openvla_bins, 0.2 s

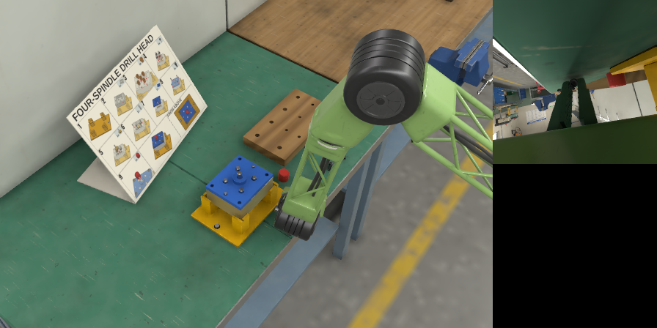R 169 71 1521, 21 -22 95, -97 -19 17, 11. Base. Camera 1202, 0 -66 -75

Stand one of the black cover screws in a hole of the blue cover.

127 119 118 126 128 128 0 128 128 128
